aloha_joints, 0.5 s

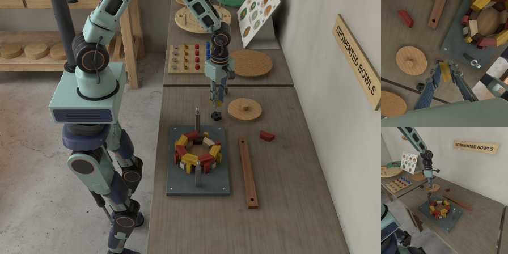R joints -21 30 -16 116 14 35 44, 464 62 145, 1 0 -100, -75 -66 -1, 25. Torso joints 440. Base. Camera 367 -1033 1042, -1 72 -69, 100 0 0
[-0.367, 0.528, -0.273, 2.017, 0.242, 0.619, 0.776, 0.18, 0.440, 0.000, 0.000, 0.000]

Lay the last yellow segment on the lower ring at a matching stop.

[-0.078, 0.469, -0.193, 2.099, 0.162, 0.580, 0.245, 0.10, 0.440, 0.000, 0.000, 0.000]
